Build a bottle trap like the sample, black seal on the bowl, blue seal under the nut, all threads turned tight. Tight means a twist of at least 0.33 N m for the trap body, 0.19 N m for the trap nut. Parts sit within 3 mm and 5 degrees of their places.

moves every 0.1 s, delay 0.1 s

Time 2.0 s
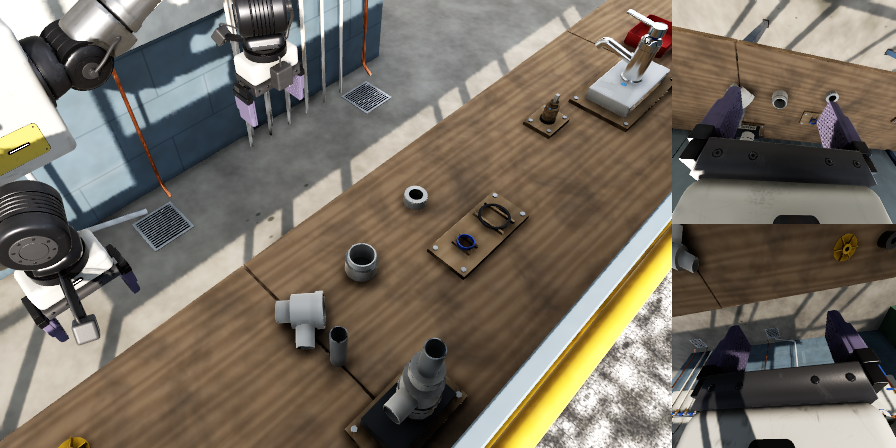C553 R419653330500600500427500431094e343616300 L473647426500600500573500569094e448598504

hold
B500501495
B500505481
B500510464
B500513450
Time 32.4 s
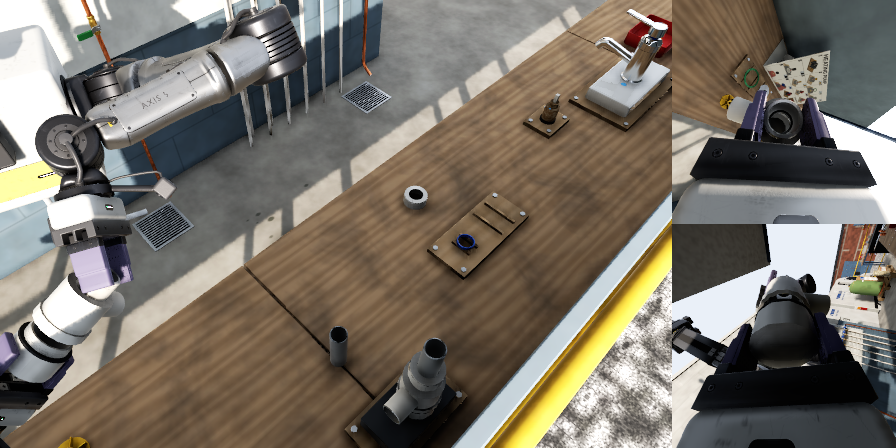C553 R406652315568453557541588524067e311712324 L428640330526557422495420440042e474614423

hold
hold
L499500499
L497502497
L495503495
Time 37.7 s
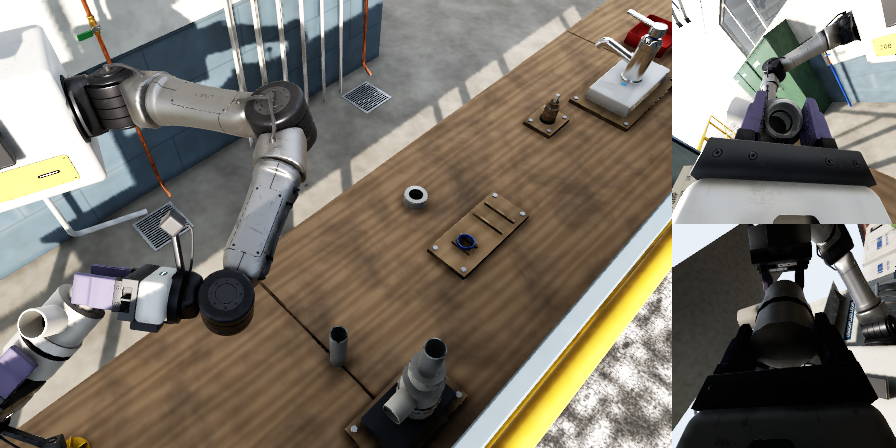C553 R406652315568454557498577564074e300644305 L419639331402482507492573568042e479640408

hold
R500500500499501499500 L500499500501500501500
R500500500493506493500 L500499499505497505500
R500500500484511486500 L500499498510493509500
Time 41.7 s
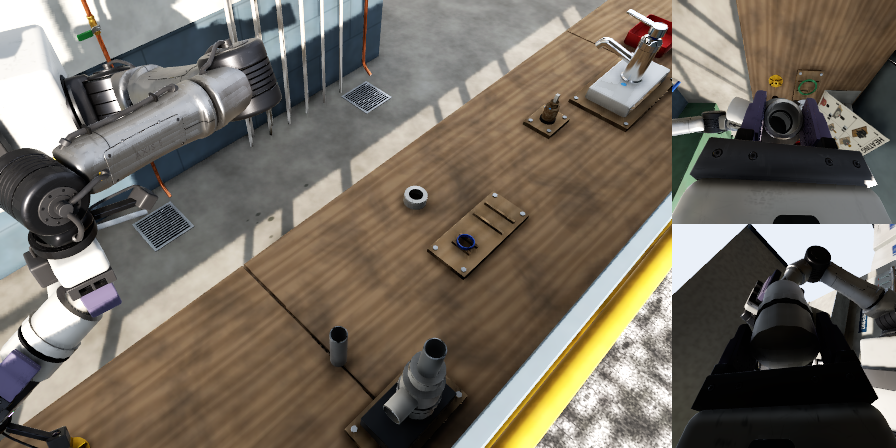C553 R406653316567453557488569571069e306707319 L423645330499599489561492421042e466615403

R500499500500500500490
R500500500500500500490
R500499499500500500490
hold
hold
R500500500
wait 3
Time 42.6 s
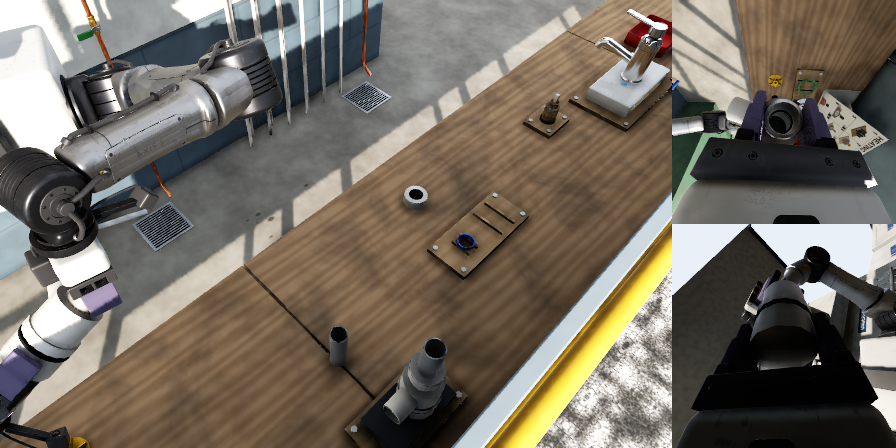C553 R406653316567453557488569571068e306707319 L423645330499599489561492421042e466615403

hold
R500500500508495506500 L501500499495504495500
R500500500518488514500 L501500498489508490500
R499499500527481523500e489485490 L501499498483512485500
R500499500534477529500 L502499497478515481500
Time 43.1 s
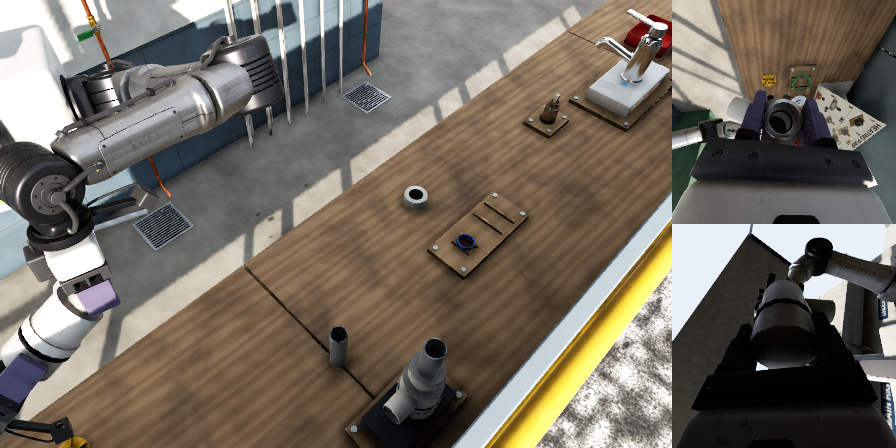C553 R406653316567453557469552580068e305706318 L424645329507597477553476418042e467615405

R500499499536475531500 L502499496476517479500
R500500500537475531500 L502498496476518479500
R500499500538475532500e489479488 L501497497476518479500e509503517
R500500500538474532500 L500497498476517479500
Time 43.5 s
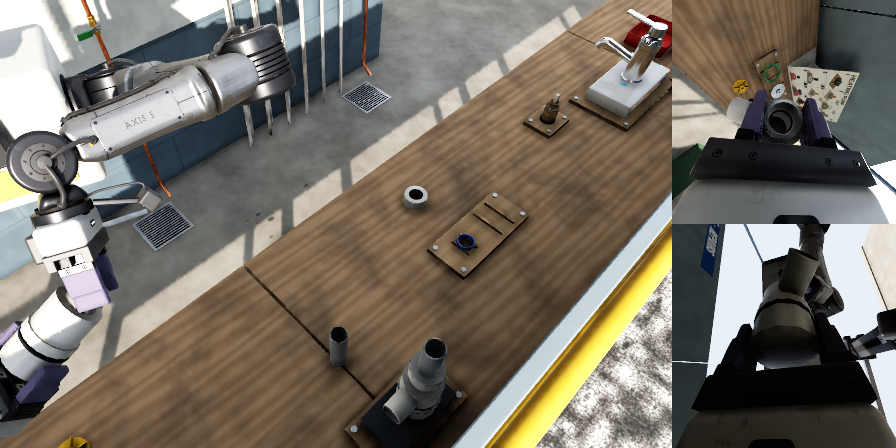C553 R406652316567453557430483569068e300698313 L424644328524575439518435426042e471615412

R500500499537474532500 L499497498476517478500
R500500499537475531500 L499497498477518478500
R500500499537475532500e493478492 L499497498477518478500
R501500499538474532500 L498497499477518478500
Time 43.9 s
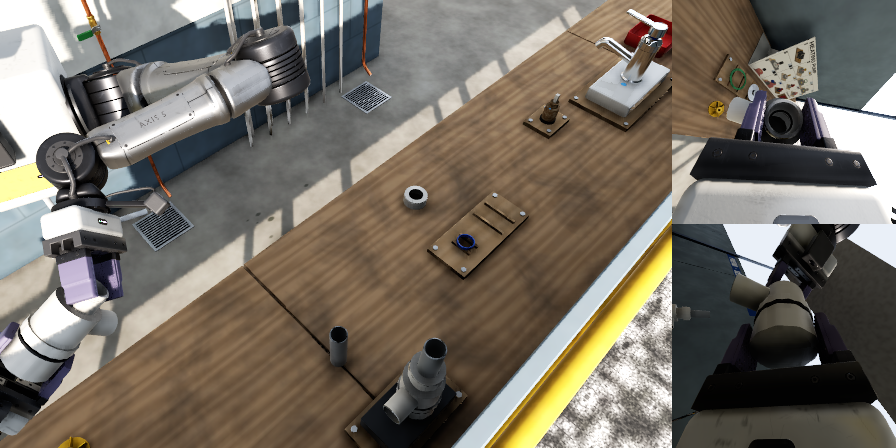C553 R406652316567453557436424512068e297689309 L424642326524538410477413457042e476620418

R501500499538474532500e496476493 L498497499477518478500
R501500499537475532500 L497497500476518478500
R500500499537475531500 L497497501476518479500
R500501500537475531500 L496497501476517479500e511533514
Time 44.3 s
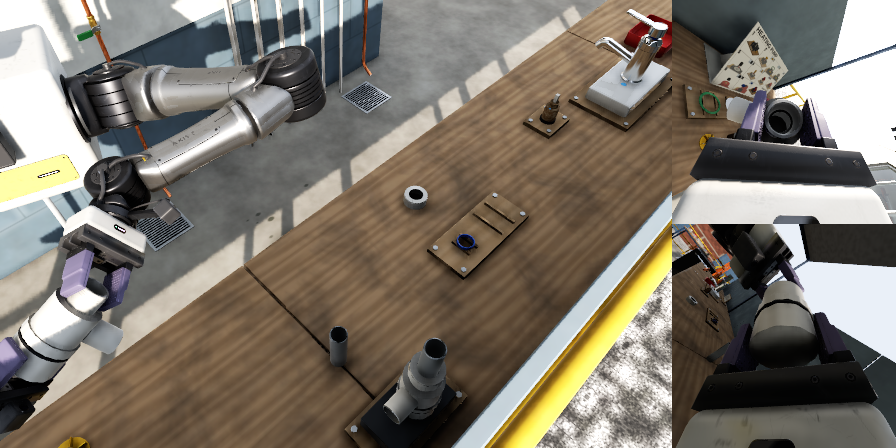C553 R406652316567454557487416447068e295678306 L423641326504496400443418501042e483633424

R501500499536476530500 L497497501477517480500e509530514
R501500499534477528500 L497497501478516481500
R501501499530480524500 L497498502480514483500
R500501500526483521500e500487499 L498499502483511486500
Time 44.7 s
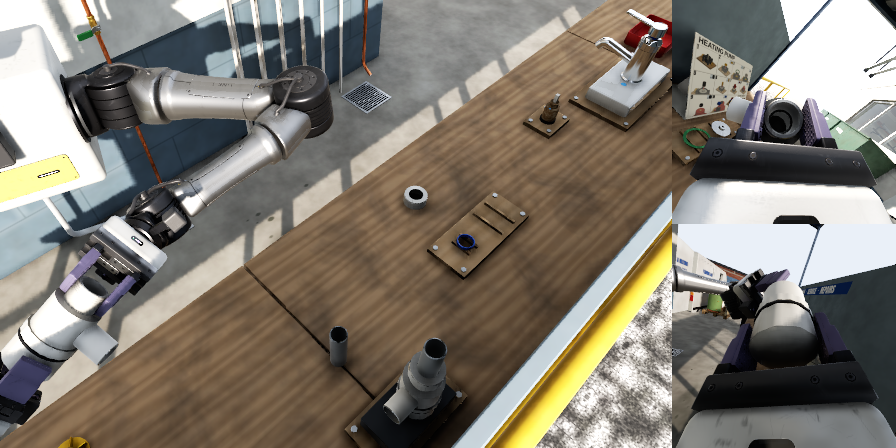C553 R406652316567454557542460418068e294669304 L421639326474466410427446542042e487647429

R500500500524485519500 L498499502484510488500e502528501
R501500499523485519500 L499499501485510488500
R501500499523485518500e504487499 L499500501485509487500e501508497
R500499500522485518500 L499499502485509487500e498490493
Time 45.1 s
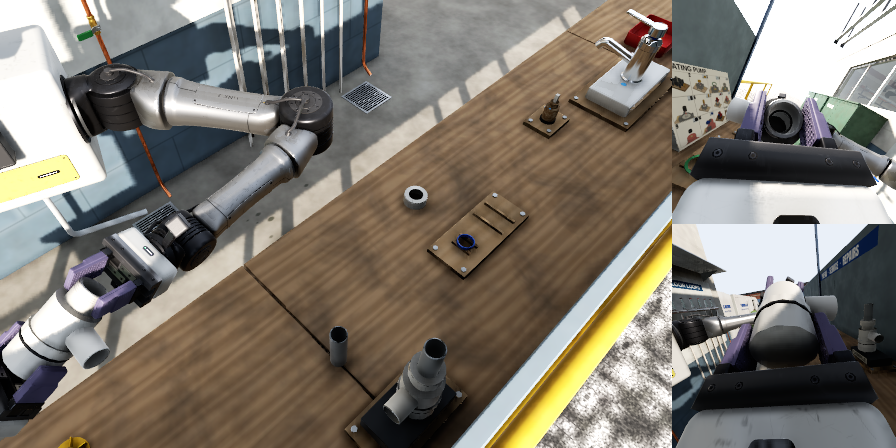C553 R406653316567453557567506426068e295664304 L421639327452454425428472563042e487659430

R500499499523485519500 L499499502484510487500e498480492
R500499500529481524500 L498499502480512484500
R500500500535476529500 L497501503476515480500
R500500500537474531500 L497501503475516479500e492480476
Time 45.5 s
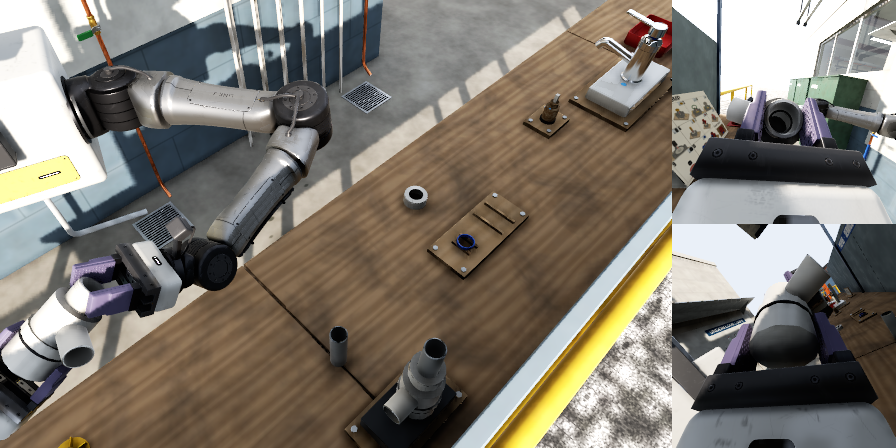C553 R406652316568453557573555458068e296658303 L420639328429450450439507579042e486653426

R500499500536475530500 L498502503475515479500
R500499500531478525500 L499502503478513482500
R499500500525483520500 L499503502483510486500
R499499500519487514500e503492501 L500502501488507490500
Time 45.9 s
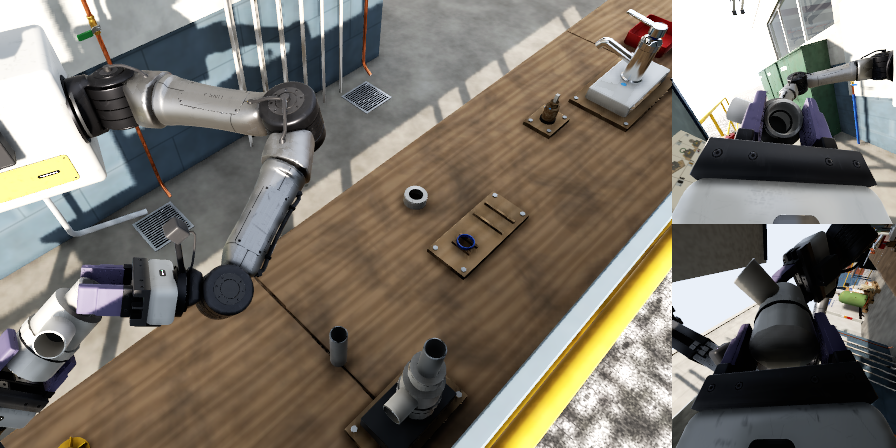C553 R406653315568454557546587516068e298651304 L419640329409462484466549580043e483645416

R499499501514489511500 L500502501490506492500
R500499501509493506500 L501501500
R500499501 L500500500497501498500
hold
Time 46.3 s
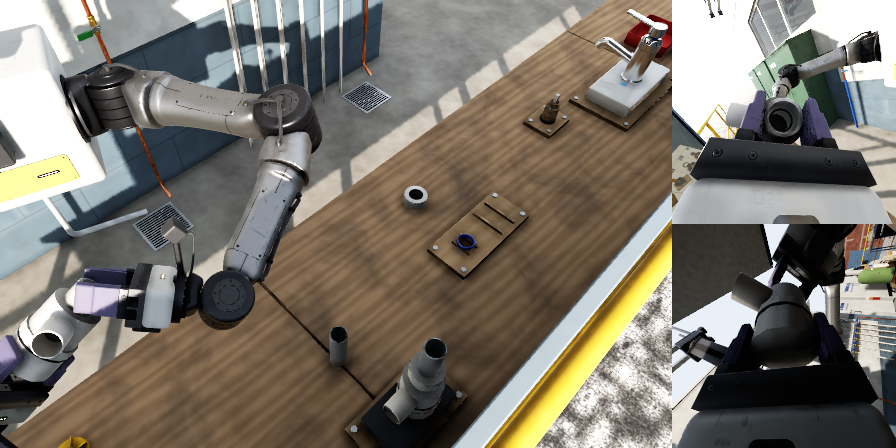C553 R406653315568454557532589534067e298648304 L419640330405469493475558577043e481644412

hold
hold
hold
L500501500498501499520
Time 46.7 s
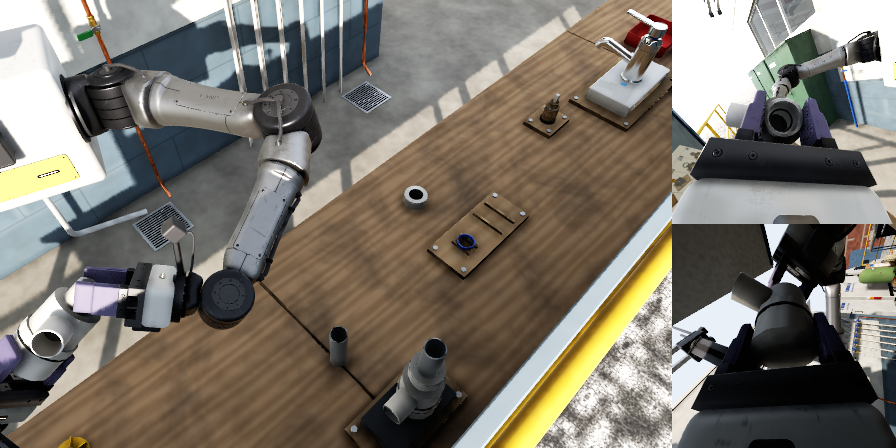C553 R406652315568454557532588534067e298648304 L419640330405469493475558577042e481643412

hold
hold
L500500500
hold
hold
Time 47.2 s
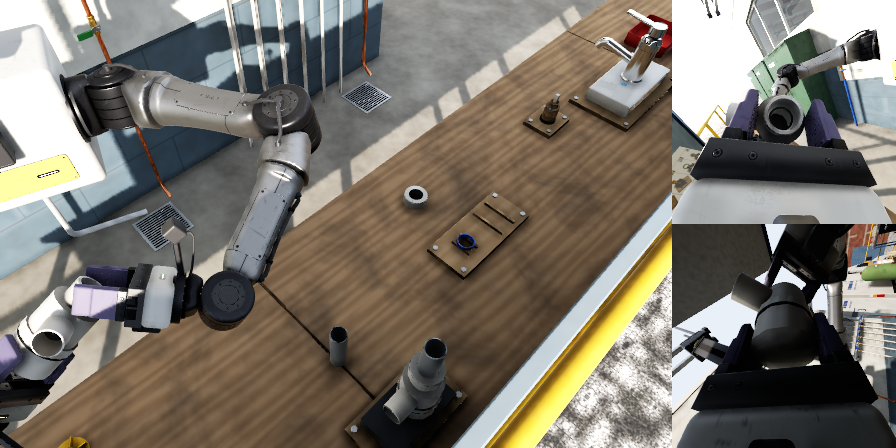C553 R406652316567453557531588536067e298648304 L419640330405469494476559577062e481644411

hold
hold
L503498503
L507495505500499500500
R500500500 L513490509500496501500
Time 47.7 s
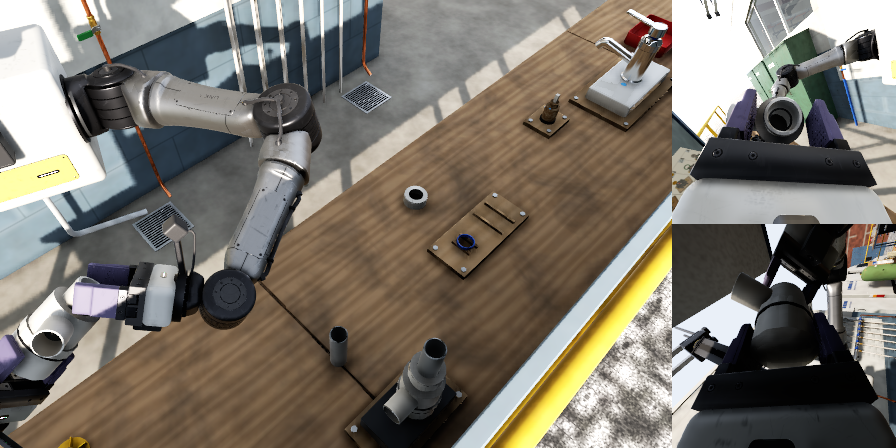C553 R406652316567453557531588536067e298648304 L419640331405470494476560576062e481643412

R500500500499501499500 L518486511501492502500
R500500500493505494500 L527485511502484504500
R500499500487508490500 L532487510503478505500
R500499500490506492500 L522492507503485503500
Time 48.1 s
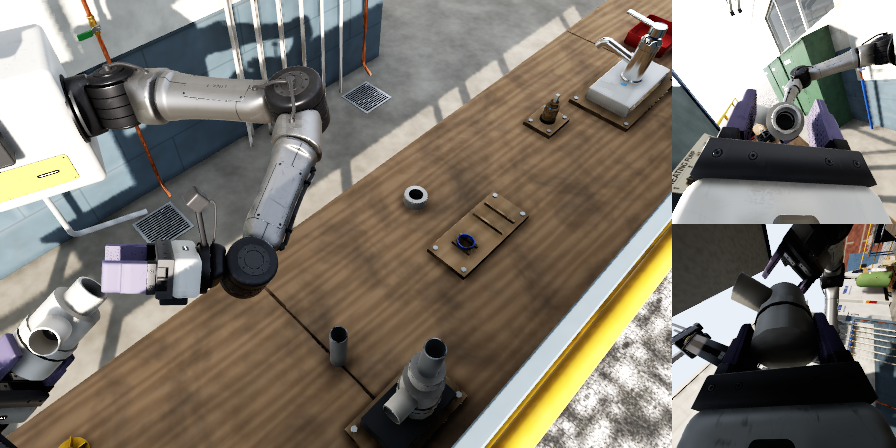C553 R406652316567453557538588528067e298649304 L429634335409466476460557572062e485643423

R500500500497503497500 L507498502501495501500e503509510
Le502516500
Le502517500
R500499500498501498500 L504500500501497501492e502515503
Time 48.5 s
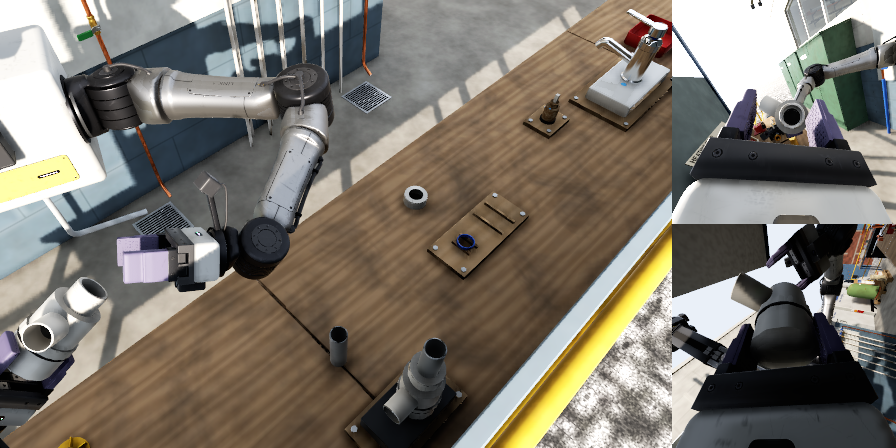C553 R406652315568453557543588521067e298650304 L432633336412465468453555569062e487647431

R500500501485509488500 L522503500505483503500e505514528
R500499501472519477500 L540507501509468505500
R499499501467523472500e495511499 L550516501513462506500
R499500501467522473500 L550524499516463506500
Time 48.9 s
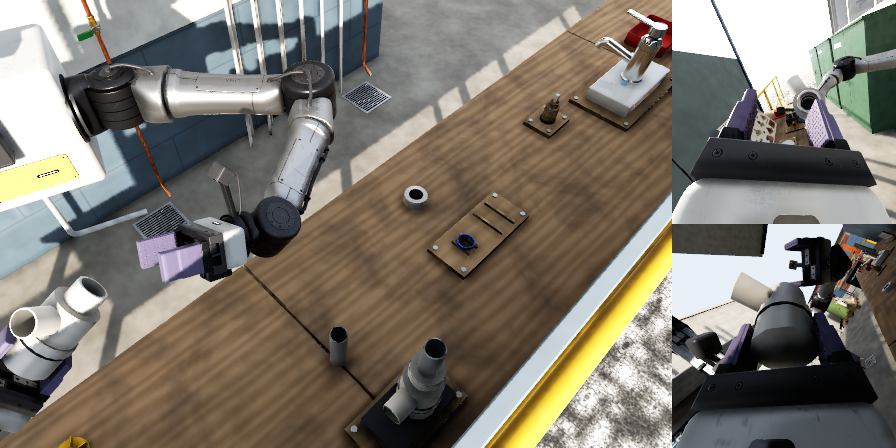C553 R406652316568454557563576487067e297652304 L444635336430465438430546554057e489653442

R499499500471519477500 L542525497517469505500
R499499499477516481500 L534524497516476504500
R499499500479515482500 L531524498516479503500
R500500501475517479500 L535530499521478503500
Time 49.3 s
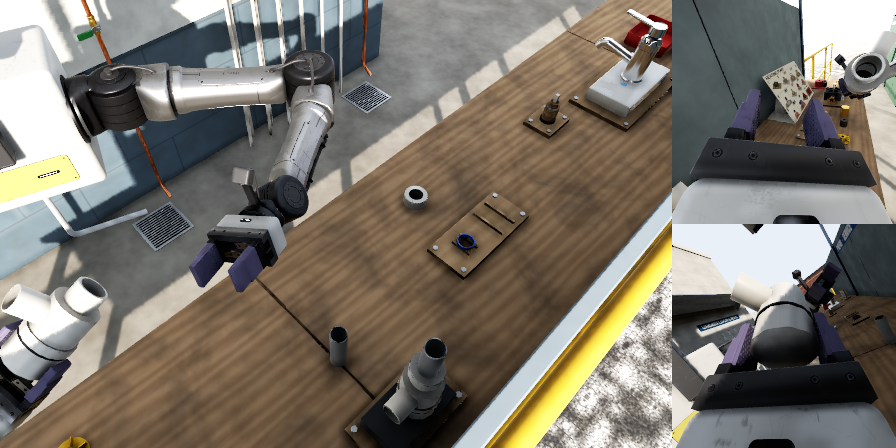C553 R405652316568455557573538443067e295657303 L462646335466481408409530527054e488658458

R500500501470520475500e497513501 L542539499528475504500
R499499501467522473500 L546545500533476505500e499508501
R499499501466523472500 L547546501535478506500e501503492
R500501500466524472500 L544551502538483507500e503497483
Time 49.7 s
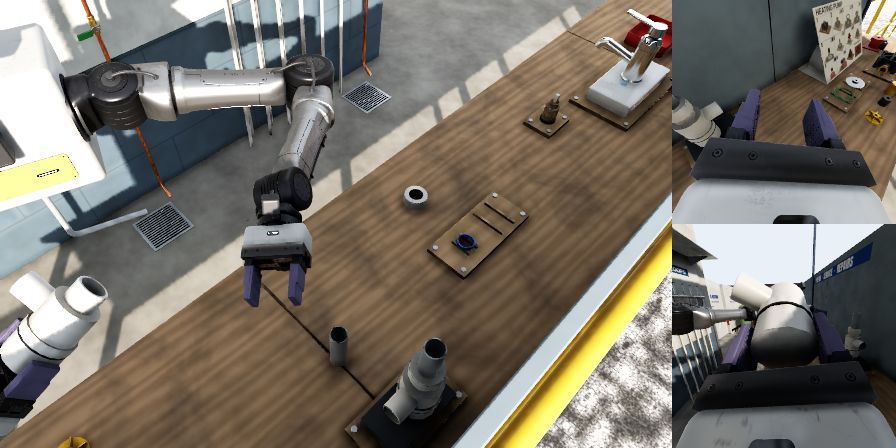C553 R405652316569455557554479418067e293663303 L480663335500522402402517504054e488662462

R500500500466524472500 L542551503539488508500e503496475
R500500501466523472500 L536547505537493509500
R500500501465523471500 L529542505533496509500
R500502501466523471500 L521532504525498507500
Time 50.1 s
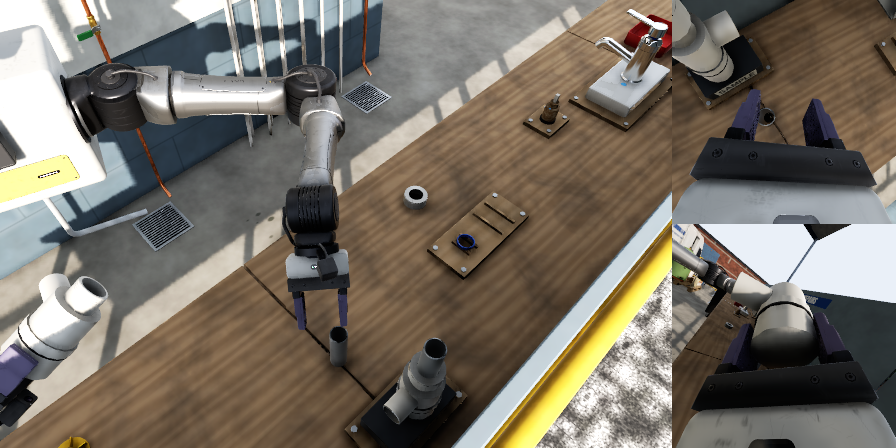C553 R405652317570455556504425434067e292673304 L497684337507571430400505495054e489662452

R500501501466523472500e501521505 L514521503517500504500
R501501501466523472500 L508511502509500502500
R501501500466523472500 L503504501
R501501499472520476500
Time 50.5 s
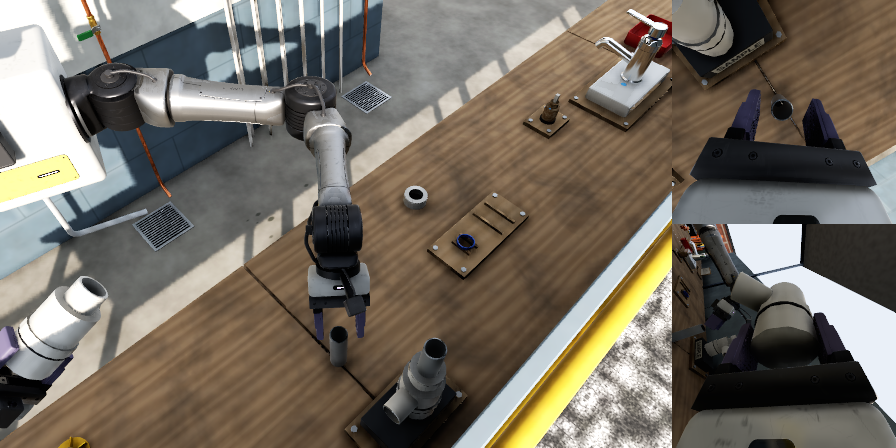C553 R405653317569454555453413487067e293683307 L502692338502585447400500495054e489662443

R500500500479515482500
R500500500487508489500
R500500500495503496500
hold
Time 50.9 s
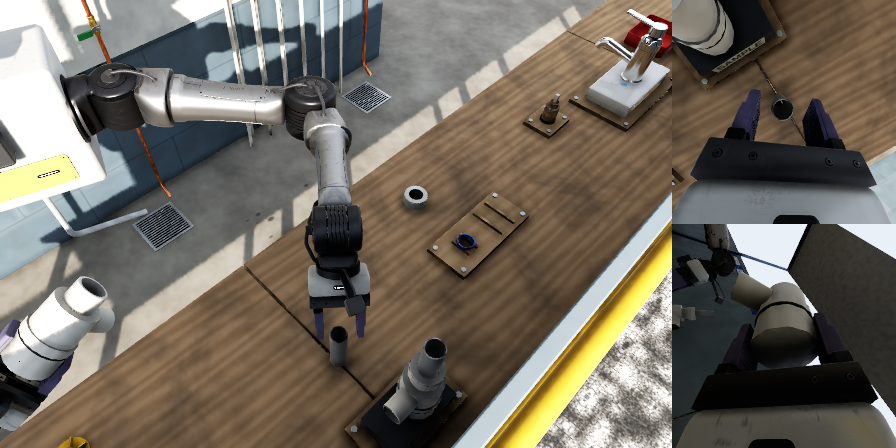C553 R405653317569453555434427521067e295689309 L502693338503585447400500494054e489662443

R500500500500500500500
hold
R500499500 L500503500
L499507500
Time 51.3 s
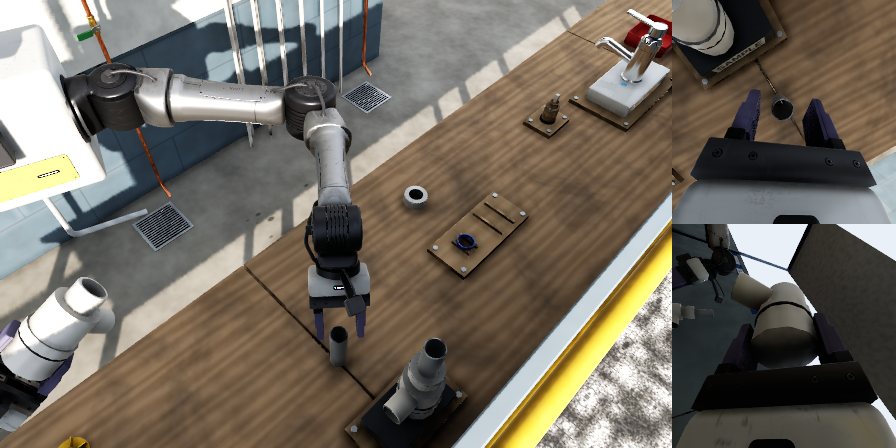C553 R405653317569453555434427521067e295690309 L502693338503585447400500494054e489662443

L499514500
L499520499
L499521499
L499518500
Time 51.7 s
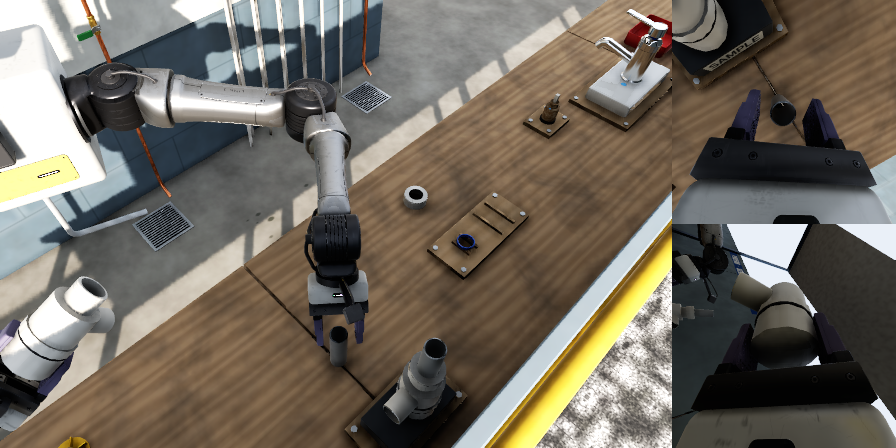C553 R405653317569453555435427521067e295689309 L502701338503585447400500494054e488665443

L500512500
L500506500
L500502500
hold
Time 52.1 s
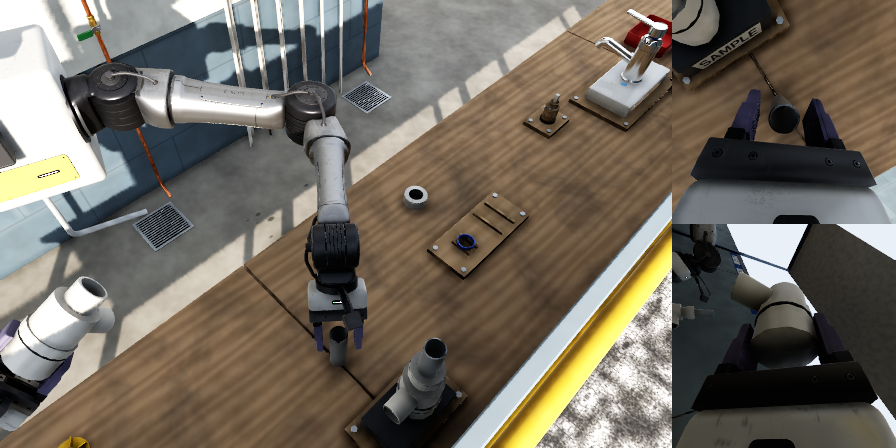C553 R405653317569453555435427521067e295689309 L502704338503585447400500494054e488666443

L500500500501500500460
L500500500501500500460
L500500499500500500460
L500500500500500500460
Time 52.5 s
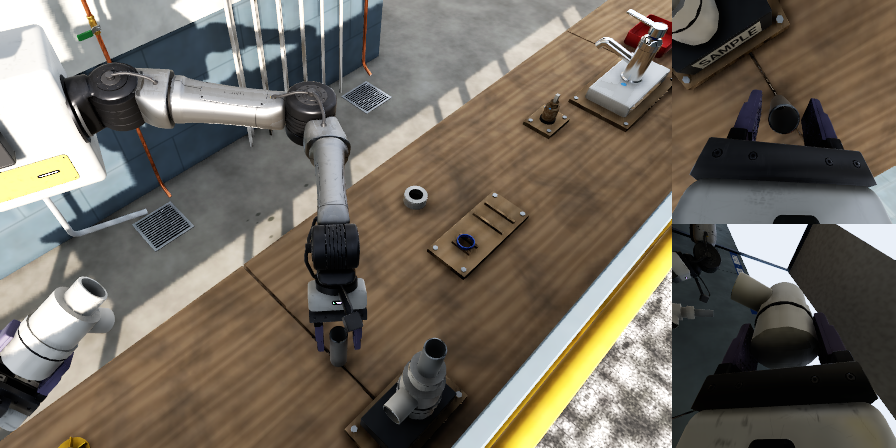C553 R405653317569453555435427521067e295689309 L502704338503585448400500494047e488666443

L500500500500500500460
L500500500500500500467
hold
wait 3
R500500500495504495500e500500500 L500496500
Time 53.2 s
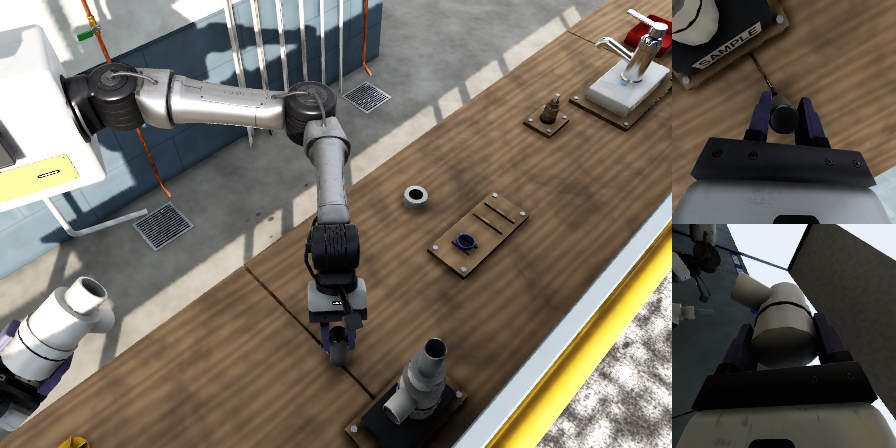C553 R405653317569453555435427521067e295689309 L502704338503585448400500494031e488666443

R501500500488508490500 L501492500500499500500
R501500500481512485500 L504485503500496500500
R501500500477516481500 L508479507500492500500
R501500500475518479500 L517476515500484500500
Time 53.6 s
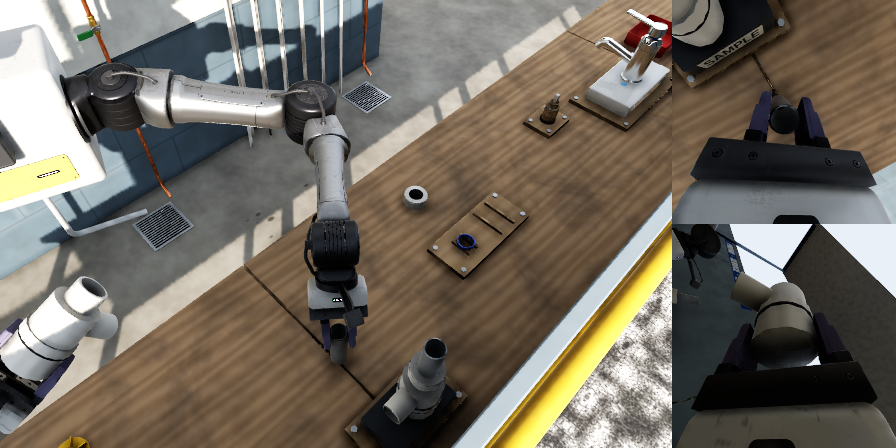C553 R405653317569453555429442540067e296691310 L502701338504585448400500492031e488665444

R501500500474517478500 L526477524500476500500
R501500499474517478500 L535483532500469500500
R501500499475517479500 L541489538500464500500
R500500499475518479500 L543496542500463500500
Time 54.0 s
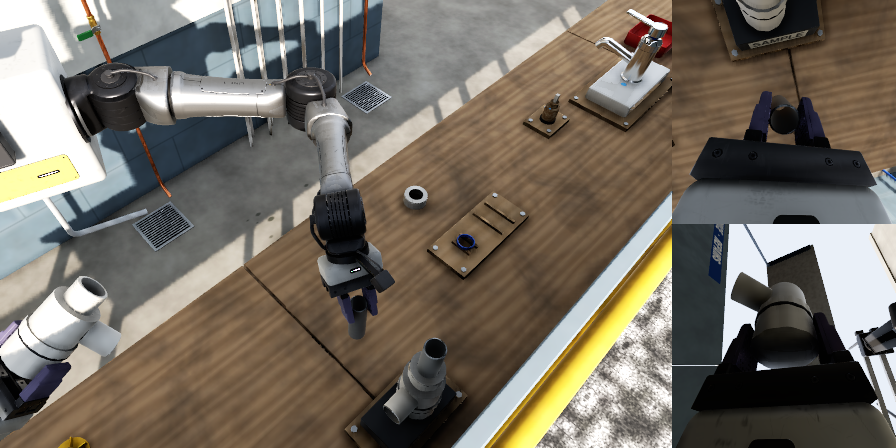C553 R406653317568453556433489573067e299698313 L513691348522585452409500459031e489661450

R500500499474518479500e508511507 L544499544500463500500
R501499499474517479500 L545501544501462500500
R501499499474517478500 L544502544501462500500
R501499499474517478500 L543503544500462499500
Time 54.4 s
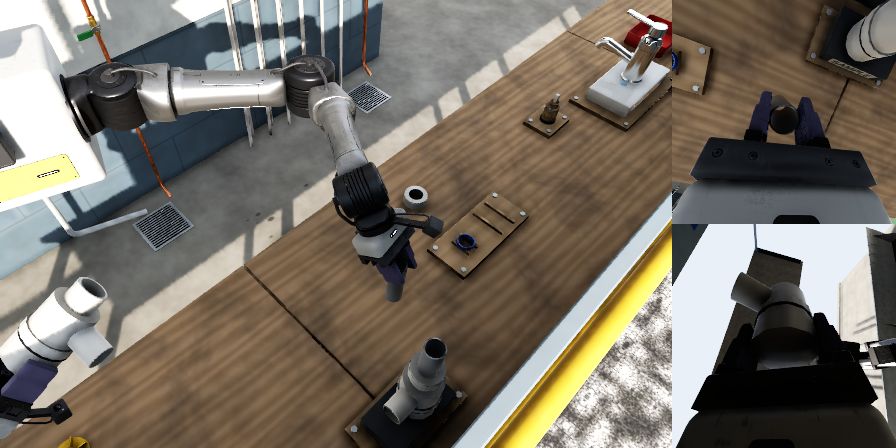C553 R406653316568453556459538583067e302704316 L533690368544585471446500416031e488660458

R500499500475518479500 L543504545500462499500
R500499500475518479500e508508506 L542504545501463500500
R500498499474517479500 L540503543501464500500e502497490
R500498499474517479500 L536501539500467500500
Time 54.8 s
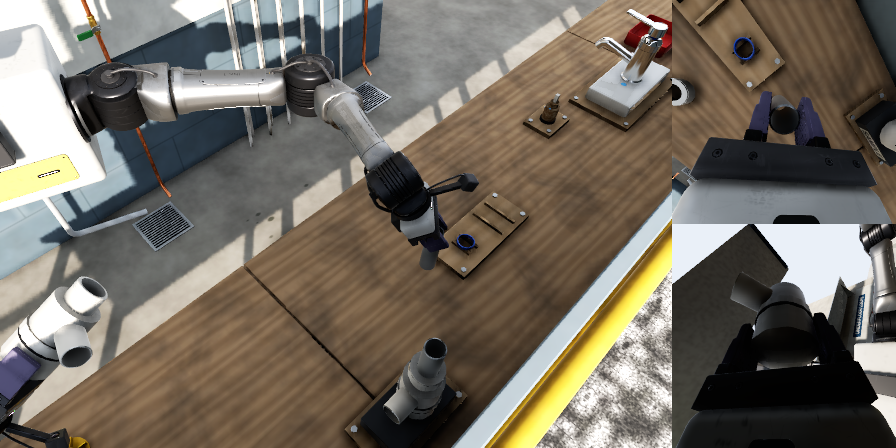C553 R406653316568452556499575566067e307709320 L551692388552585500500500400031e488660459

R500499500475517479500 L531500533500471500500
R500500500480514483500 L521501523500479500500
R500499500485510488500 L513501514501488499500
R500499499492505494500e506504505 L506500506501495500500
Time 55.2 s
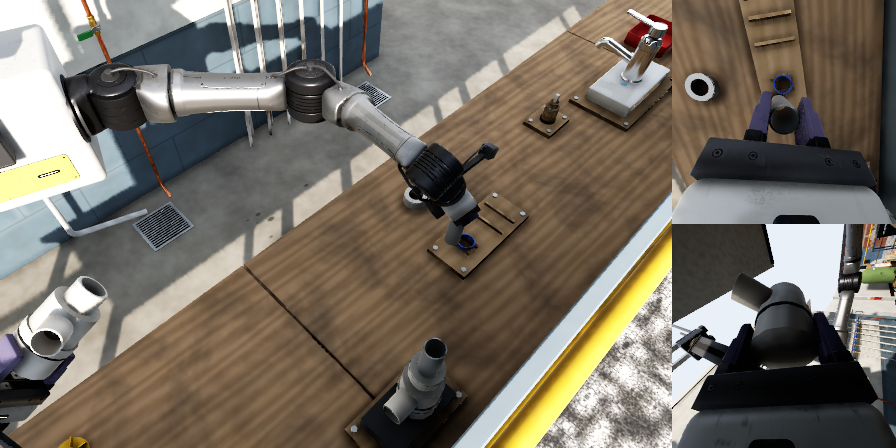C553 R406652316567453557536588531067e311712324 L565692402547585522542500409031e489660453

L502500501500498500500
hold
R500500500500500500500
hold
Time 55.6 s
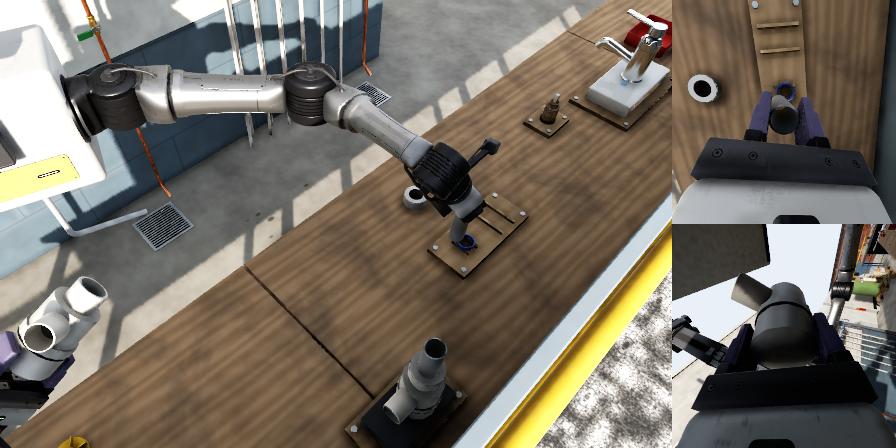C553 R406652316568453557542588522067e312713325 L566692404547585525547500412031e489660451

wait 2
L503501499
L508502500
L512505500
L514507500499500500500
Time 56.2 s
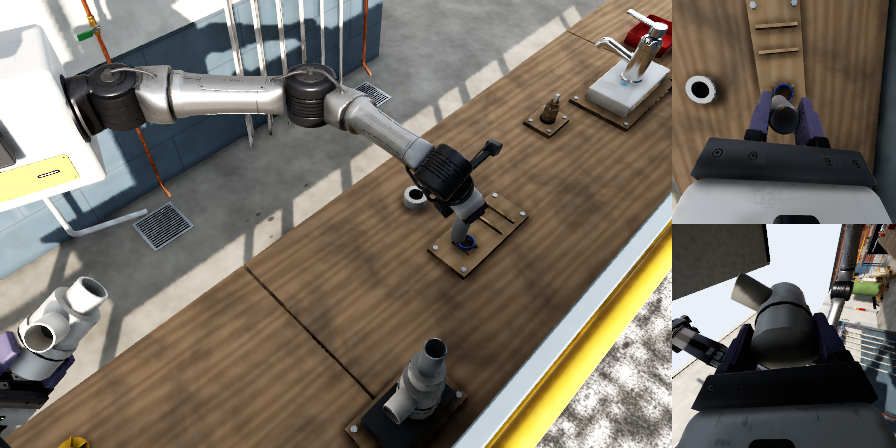C553 R406652316568454557542588523067e312713325 L568693404547585525547500412031e489660450

L510508500
L505509500
L502509500
L501508500
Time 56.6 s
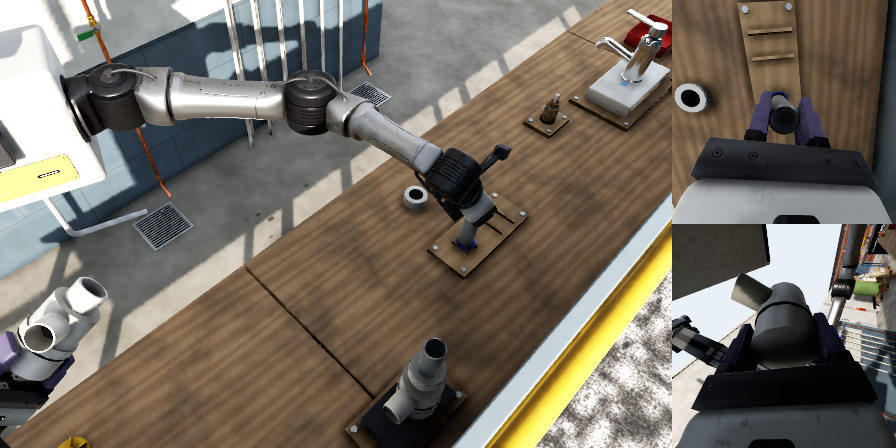C553 R406652316568454557542588523067e312713325 L572696404546585524547500412031e489661446

L500507500
L500506500
L499506500
hold
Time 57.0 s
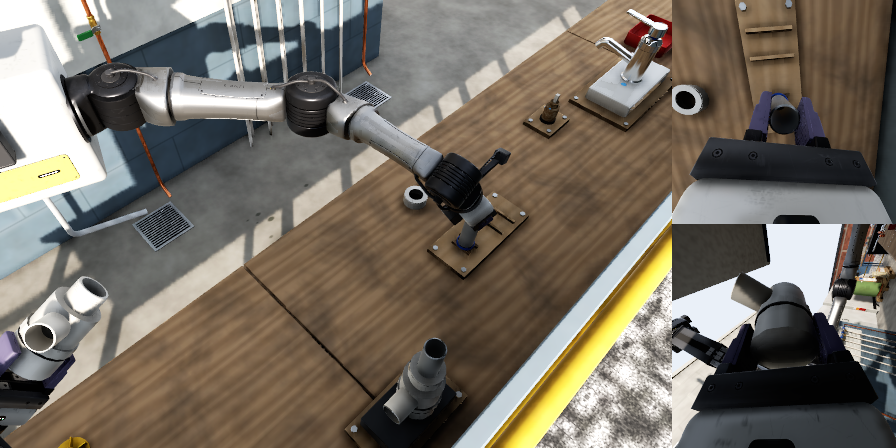C553 R406652316567453557542588523067e312713325 L573699404547585524547500412031e489662446

hold
hold
L499499500
L499494499500501500500
L495483497498504499500
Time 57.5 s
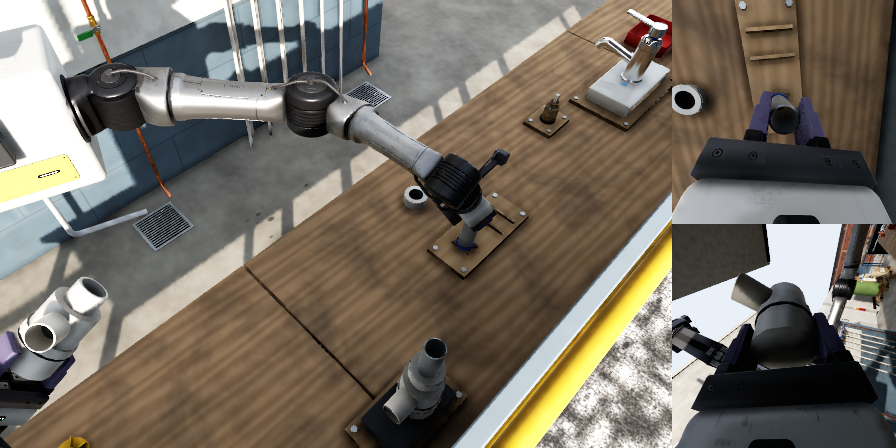C553 R406652316568454557542588523067e312713325 L572699404547585524547500412031e489662446

L491473494495508498500
L482466490492515496500
R500500501 L471462485489521494500
L460461480486526493500
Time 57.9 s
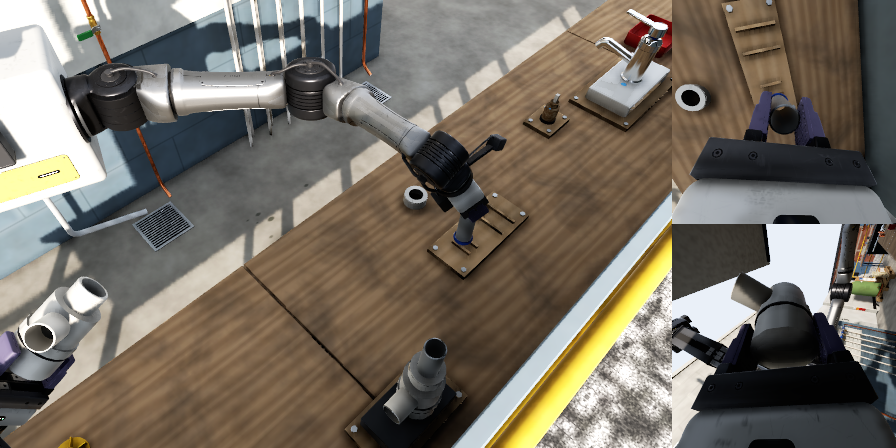C553 R406652315567454557542588523067e312713325 L566686400554584508530490405031e488659455

L452463475484529492500
L448465473483531491500
L445466473483531492500
L444467473483531492500
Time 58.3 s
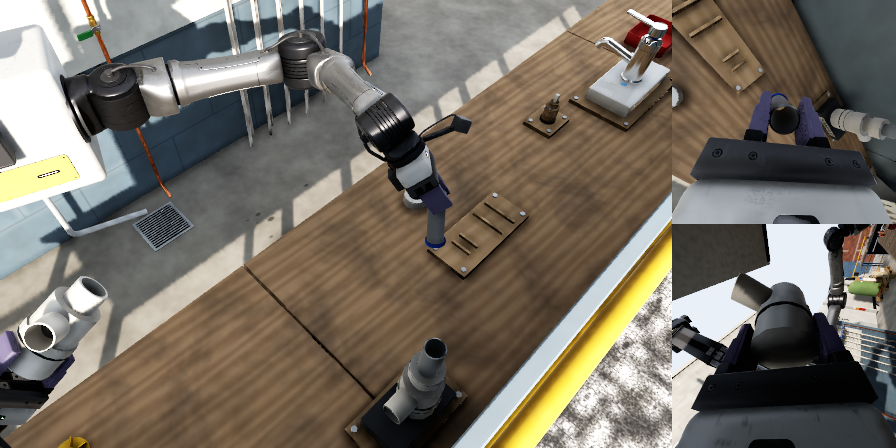C553 R406652316568454557541588523067e312713325 L545670389558573464485466407031e484656475

L443468472483531492500
L442469472483531491500
L441469473483532491500
L440470474483532492500e497501509
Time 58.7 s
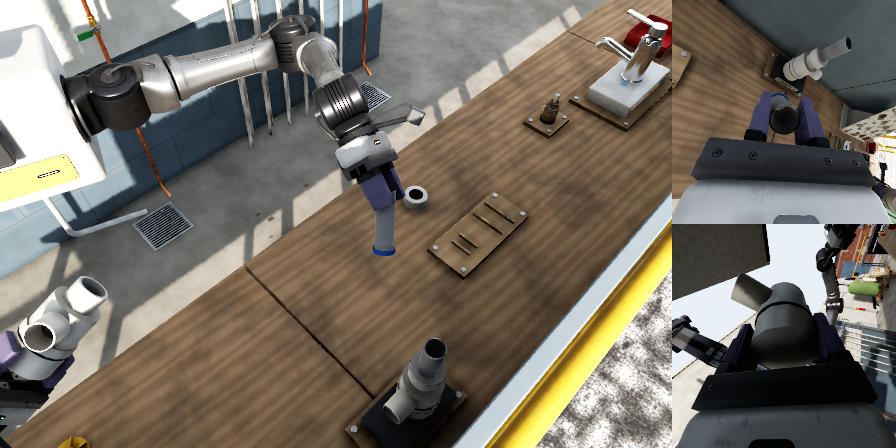C553 R406652316568454557542588523067e312713325 L520656378540552425442451435031e480655487

L440470474483531492500e500504503
L440471474482531491500
L439472474482531491500
L438473475483531491500
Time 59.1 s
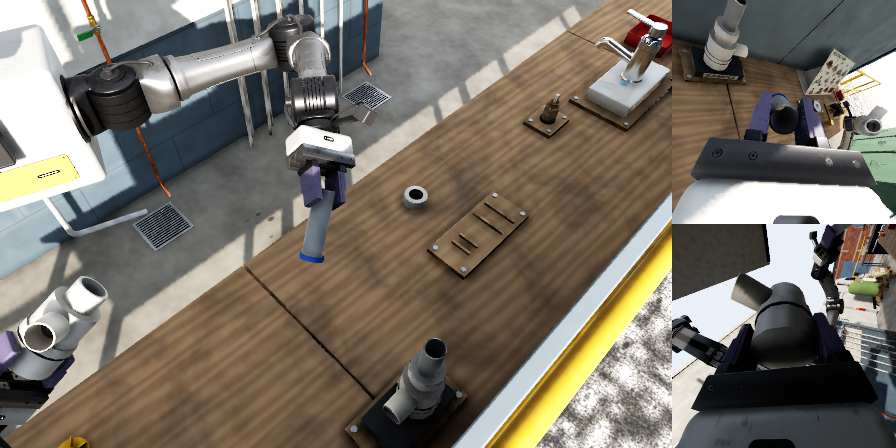C553 R406652316568454557542588523067e312713325 L494644367505527404415450482031e479655489

L438474476483531491500
L438476476483531491500
L438478476483531491500
L440482476484529492500
